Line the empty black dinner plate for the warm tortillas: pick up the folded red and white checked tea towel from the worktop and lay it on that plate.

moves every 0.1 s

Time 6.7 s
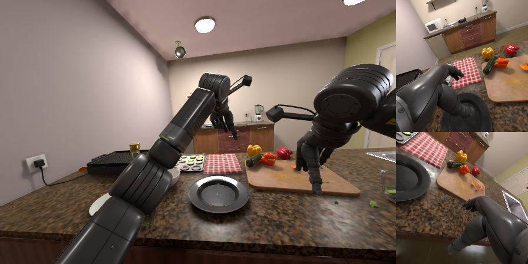C510 R567549328499600499540502592096t515488623i521606624m504606625r487607622l472604602e601537251 L531526380534593515507513401081t515501624i524405626m506405625r490460566l479461560e468537313 E524499

R499520499e505524508 L500521499e504530512
R499520499e505524508 L499521498e504531512
R499519499e504522508 L499518498e505527511
R500519499e505523508 L499519499e506529511
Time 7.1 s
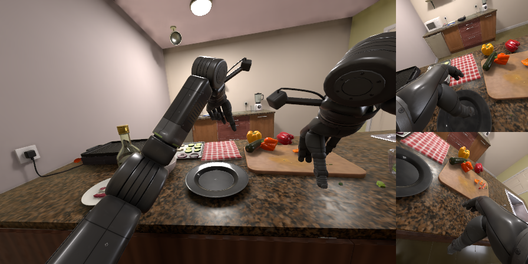C513 R563546321499600499540502592096t515488623i521606624m504606625r487607622l472604602e600535247 L527524373534593515507513401081t515501624i524405626m506405625r490460566l479461560e465538311 E524499

R500520498e505524509 L499520498e507530511
R500516498e504520507 L500516498e506524509
R499514498e503519507 L500513497e507522508
R499515498e503521508 L498515497e508525509
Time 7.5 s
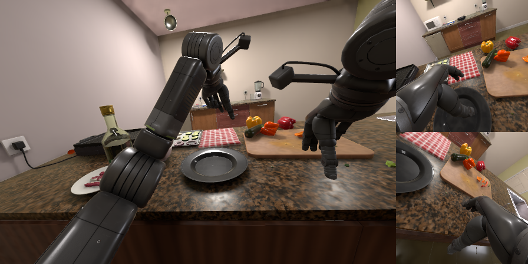C517 R560541312499600498539502592096t515488623i521606624m504606625r487607622l472604602e599532242 L523518364534593515508513401081t515501624i524405626m506405625r490460566l479461560e464538307 E524499

R499515498e503521509 L499515498e509527509
R498512497e502520509 L499511497501500500500e510524508
R498506496501500499500e501516507 L498505495e511519505
R498498496 L497497494e508509501
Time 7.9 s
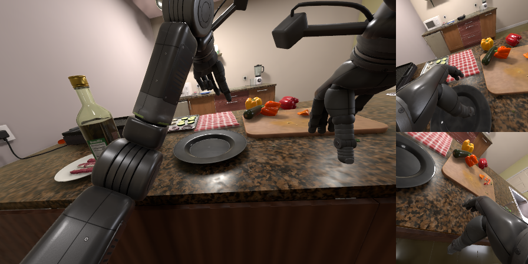C520 R555533304499600499538501592096t515488623i521606624m504606625r487607622l472604602e597525237 L518510356534593516509514401081t515501624i524405626m506405625r490460566l479461560e463532301 E524499

R498496496 L498495495
R498497497
L500502500500500500500
hold
